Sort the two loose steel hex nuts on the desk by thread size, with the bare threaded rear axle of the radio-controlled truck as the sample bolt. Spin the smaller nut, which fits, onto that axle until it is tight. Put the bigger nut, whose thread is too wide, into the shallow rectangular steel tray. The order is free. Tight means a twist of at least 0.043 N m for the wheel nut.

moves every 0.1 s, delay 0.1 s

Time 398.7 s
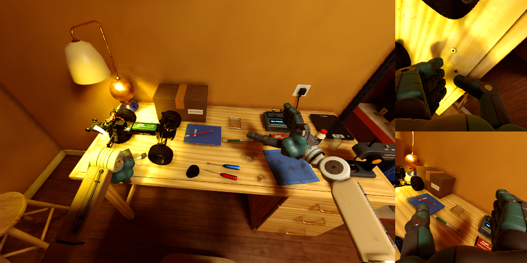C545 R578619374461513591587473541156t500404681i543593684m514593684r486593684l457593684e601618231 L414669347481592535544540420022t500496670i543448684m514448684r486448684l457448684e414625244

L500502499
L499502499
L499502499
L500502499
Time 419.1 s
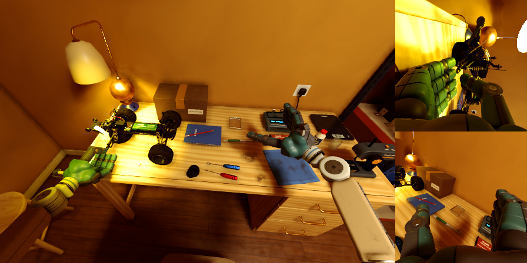C545 R578619374461513591587473541156t500404681i543593684m514593684r486593684l457593684e601618232 L387656364518526595503403526010t500512678i543476684m514476684r486476684l457476684e383608224

L500497490500504507500t500508501
L500497494500505511500t500508501
L500496496500506514500t500508501
L500496497499507516500t500507501
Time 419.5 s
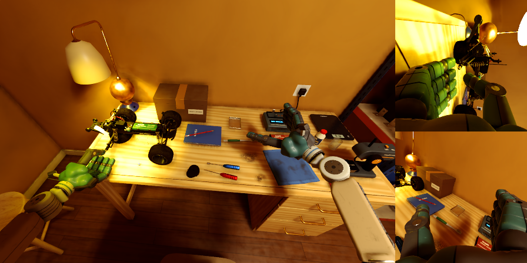C545 R578619374461513591587473541156t500404681i543593684m514593684r486593684l457593684e601618232 L387655360519528594513404526018t500520679i543476684m514476684r486476684l457476684e381606221

L499496497499508516500
L500496497500507516500
L500496497500507517500
L501496497500507516500
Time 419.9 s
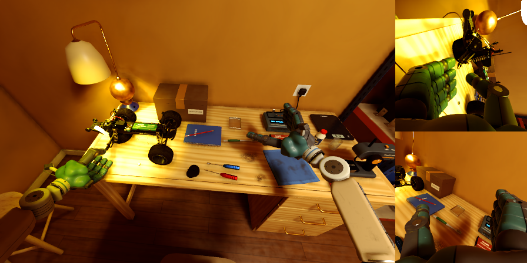C545 R578619374461513591587473541156t500404681i543593684m514593684r486593684l457593684e601618232 L386655359522534591539411524023t500526680i543476684m514476684r486476684l457476684e377602221

L501496498500507516500
L501496498500507516500
L501497498500506516500
L501497498500506517500
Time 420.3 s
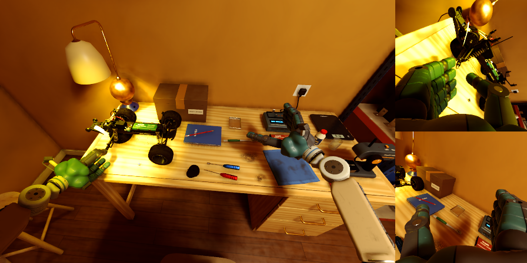C545 R578619374461513591587473541156t500404681i543593684m514593684r486593684l457593684e601618232 L387654358522540589563424518024t500526680i543476684m514476684r486476684l457476684e375600221

L501497499501506517500
L501497499501505517500
L502497499501505517500
L502498499502505517500
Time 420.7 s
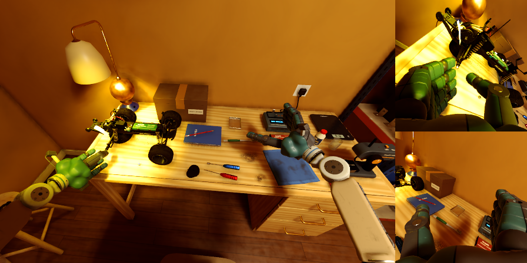C545 R578619374461513591587473541156t500404681i543593684m514593684r486593684l457593684e601618232 L387654358519545587581443512024t500526680i543476684m514476684r486476684l457476684e374599221

L503498499503504517500
L503498499503502517500
L502499500503502517500
L502500500503501517500
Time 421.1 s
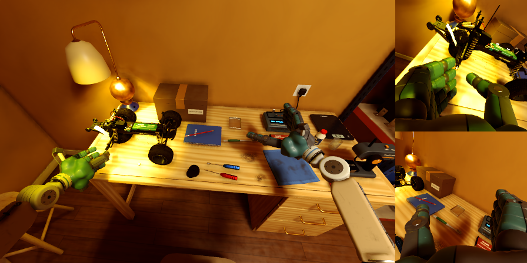C545 R578619374461513591587473541156t500404681i543593684m514593684r486593684l457593684e601618232 L387653358512546588594466505024t500526680i543476684m514476684r486476684l457476684e376601220

L503500501504500518500
L503499502505498518500
L503499502505497517500
L503501502505497517500
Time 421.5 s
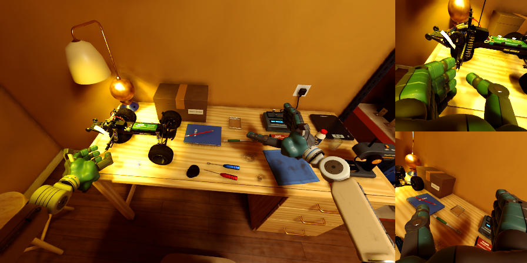C545 R578619374461513591587473541156t500404681i543593684m514593684r486593684l457593684e601618232 L388654359500542591600492503024t500526680i543476684m514476684r486476684l457476684e383607218

L502501503505496517500
L502502504505495517500
L503502504505495517500
L503502503504496517500
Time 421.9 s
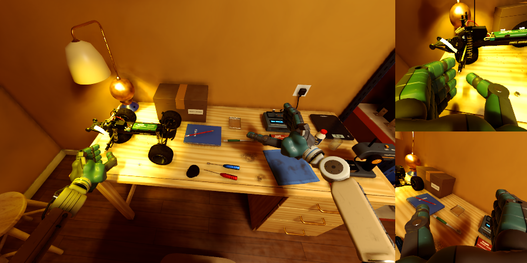C545 R578619374461513591587473541156t500404681i543593684m514593684r486593684l457593684e601618232 L388655361485534593598517509024t500526680i543476684m514476684r486476684l457476684e394615218

L502501504503496516500
L501501503502497514500
L501501502501498512500
L501500502501499509500
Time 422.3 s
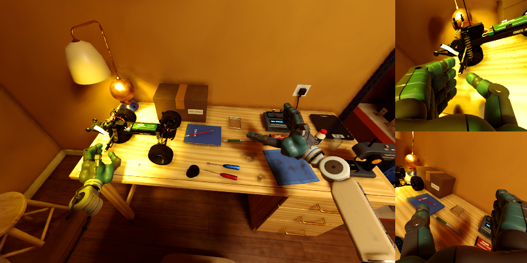C545 R578619374461513591587473541156t500404681i543593684m514593684r486593684l457593684e601618232 L389656362473524593591539516024t500526680i543476684m514476684r486476684l457476684e405621220

L501500501501500506500
L500499500500500503500
L500499499500500501500
hold
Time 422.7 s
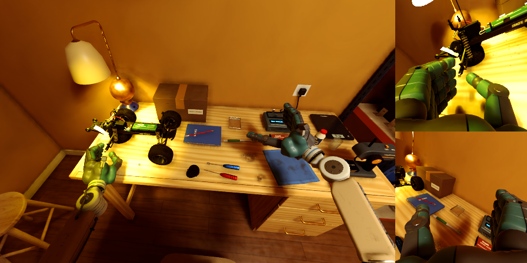C545 R578619374461513591587473541156t500404681i543593684m514593684r486593684l457593684e601618232 L389657363470521593586548517024t500526680i543476684m514476684r486476684l457476684e408622221

hold
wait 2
L499499499
L498499499
hold
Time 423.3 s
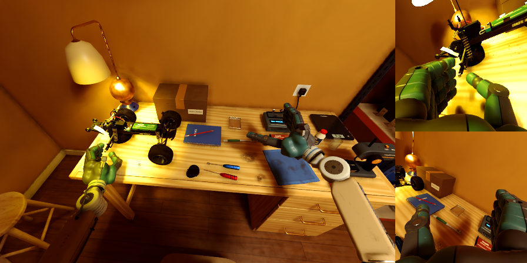C545 R578619374461513591587473541156t500404681i543593684m514593684r486593684l457593684e601618232 L389657363470521593586548517024t500526680i543476684m514476684r486476684l457476684e408622221

hold
hold
L499498504
L497498508
L496498510
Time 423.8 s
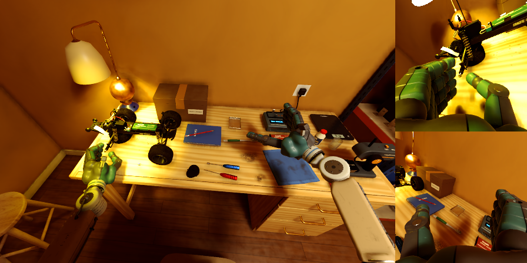C545 R578619374461513591587473541156t500404681i543593684m514593684r486593684l457593684e601618232 L388657364470521593586548517024t500526680i543476684m514476684r486476684l457476684e407622222

L497498509
L498498506
L499498503
L499498501
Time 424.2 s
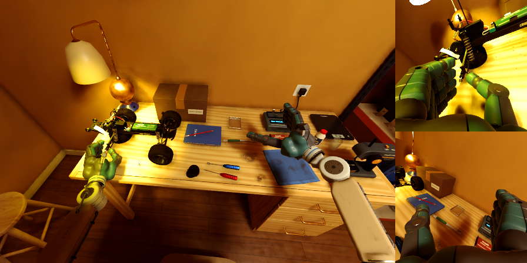C545 R578619374461513591587473541156t500404681i543593684m514593684r486593684l457593684e601618232 L387657368471521593586548517024t500526680i543476684m514476684r486476684l457476684e406622226

L500498500
hold
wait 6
Lt500495501i500506499m500506499r500506499l500506499
hold
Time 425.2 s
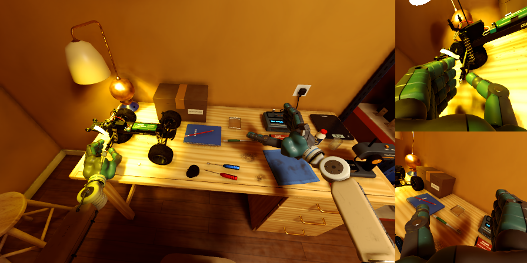C545 R578619374461513591587473541156t500404681i543593684m514593684r486593684l457593684e601618232 L387657369470521593586548517024t500526680i543477684m514477684r486477684l457477684e406622227

Lt500494500i500506498m500506498r500506498l500506498
Lt500493499i500506498m500506498r500506498l500506498
Lt500493500i500506499m500506499r500506499l500506499
Lt500493499i500505499m500505499r500505499l500505499
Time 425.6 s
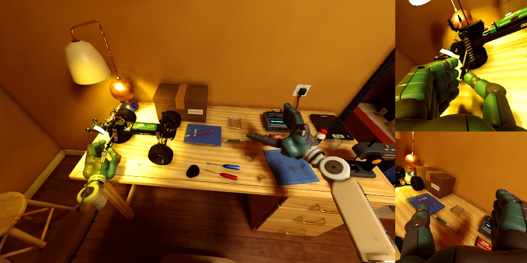C545 R578619374461513591587473541156t500404681i543593684m514593684r486593684l457593684e601618232 L387657369470521593586548517010t500520681i543484682m514484682r486484682l457484682e406622227

Lt500494499i500505499m500505499r500505499l500505499
Lt500492498i500505499m500505499r500505499l500505499
Lt500491497i500506498m500506498r500506498l500506498
L500499499i500506498m500506498r500506498l500506498
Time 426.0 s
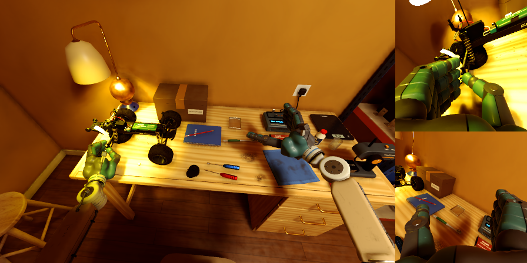C545 R578619374461513591587473541156t500404681i543593684m514593684r486593684l457593684e601618232 L387657369470521593586548517002t500516680i543488682m514488682r486488682l457488682e406622227

Lt500491497i500507497m500507497r500507497l500507497
Lt500491497i500507497m500507497r500507497l500507497
Li500507497m500507497r500507497l500507497
Lt500491497
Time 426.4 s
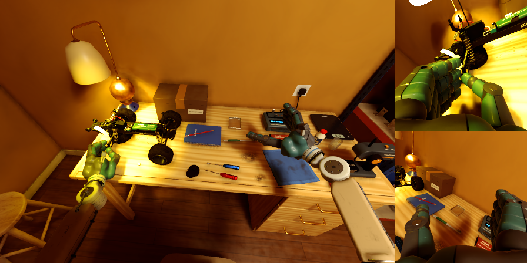C545 R578619374461513591587473541156t500404681i543593684m514593684r486593684l457593684e601618232 L387657369471521593586548516000t500514680i543489681m514489681r486489681l457489681e406622227

Lt500490497i500507497m500507497r500507497l500507497
Lt500490496
L500499501
hold
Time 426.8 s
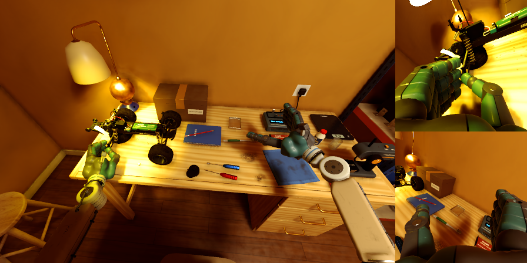C545 R578619374461513591587473541156t500404681i543593684m514593684r486593684l457593684e601618232 L387656369471521593586548516000t500513680i543489681m514489681r486489681l457489681e406622227

L500498501
L500497501t500493497
Li500507497m500507497r500507497l500507497
L501497501
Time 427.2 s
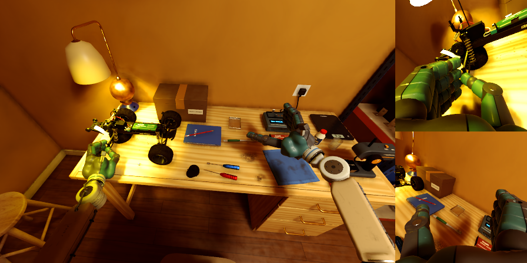C545 R578619374461513591587473541156t500404681i543593684m514593684r486593684l457593684e601618232 L387656369471521593586548516000t500512679i543490681m514490681r486490681l457490681e405622227

hold
Li500507497m500507497r500507497l500507497
hold
hold
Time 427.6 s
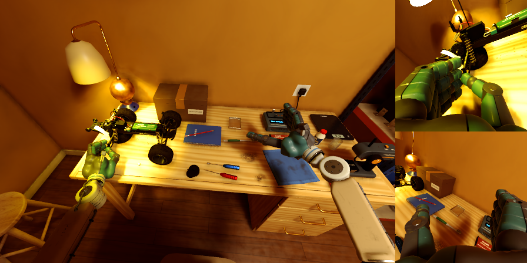C545 R578619374461513591587473541156t500404681i543593684m514593684r486593684l457593684e601618232 L387656369471521593586548516000t500513679i543491680m514491680r486491680l457491680e405622227

Lt500504499i500497500m500497500r500497500l500497500
L501499501
Lt500504499
Lt500505499i500496500m500496500r500496500l500496500
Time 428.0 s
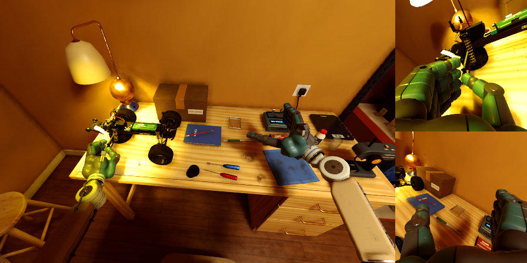C545 R578619374461513591587473541156t500404681i543593684m514593684r486593684l457593684e601618232 L387656369471521593586548516000t500515678i543488681m514488681r486488681l457488681e405622227

Lt500506500i500496500m500496500r500496500l500496500
Lt500508502i500495501m500495501r500495501l500495501
Lt500506502i500495501m500495501r500495501l500495501
Lt500503502i500498502m500498502r500498502l500498502
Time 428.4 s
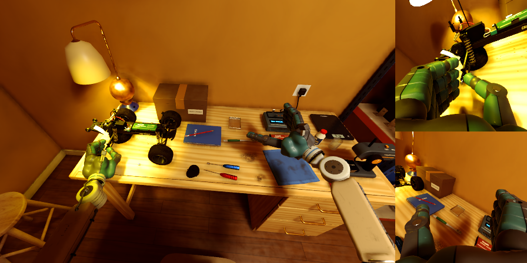C545 R578619374461513591587473541156t500404681i543593684m514593684r486593684l457593684e601618232 L387656369470521593586548517011t500521679i543484681m514484681r486484681l457484681e406622227

Li500501501m500501501r500501501l500501501
hold
Li500500501m500500501r500500501l500500501
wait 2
L500501499
L500504499
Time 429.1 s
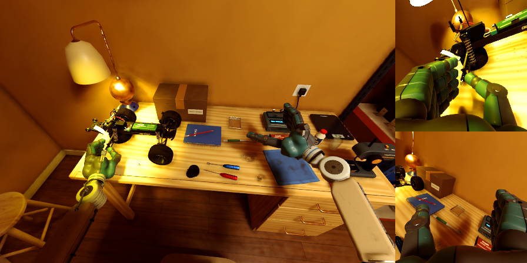C545 R578619374461513591587473541156t500404681i543593684m514593684r486593684l457593684e601618232 L387656369470521593586548517015t500523680i543482683m514482683r486482683l457482683e406622227

hold
hold
hold
Lt500494501i500507498m500507498r500507498l500507498
hold
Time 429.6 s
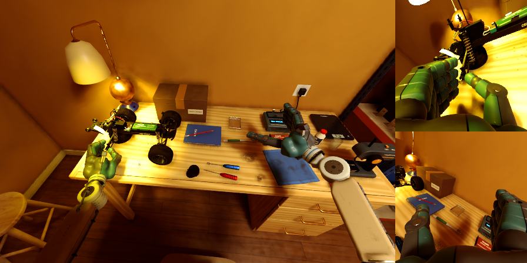C545 R578619374461513591587473541156t500404681i543593684m514593684r486593684l457593684e601618232 L387657369470521593586548517014t500523680i543482683m514482683r486482683l457482683e406622227

Lt500494500i500507498m500507498r500507498l500507498
Lt500492498i500507497m500507497r500507497l500507497
Lt500491498i500507497m500507497r500507497l500507497
Lt500490497i500507497m500507497r500507497l500507497
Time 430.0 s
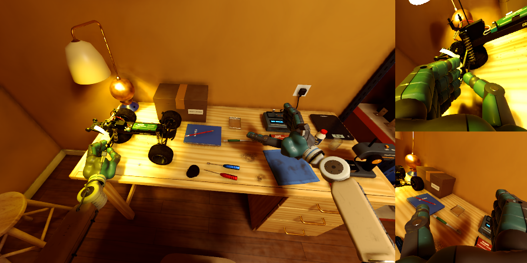C545 R578619374461513591587473541156t500404681i543593684m514593684r486593684l457593684e601618232 L387657369470521593586548517005t500519681i543488681m514488681r486488681l457488681e406622227

Lt500490496i500507497m500507497r500507497l500507497
Lt500489495m500507497l500507497
Li500507497r500507497
Lt500489496
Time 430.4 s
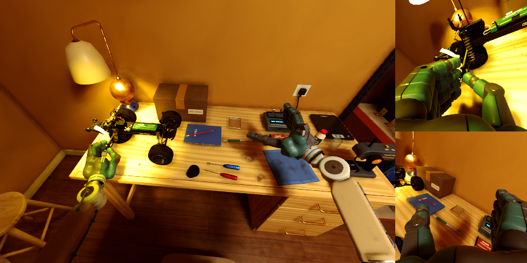C545 R578619374461513591587473541156t500404681i543593684m514593684r486593684l457593684e601618232 L387657369471521593586548516003t500518681i543489681m514489681r486489681l457489681e406622227

Lt500489496
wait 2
L501497500
L501496500
L501495500m500507497l500507497
L501494500t500490496
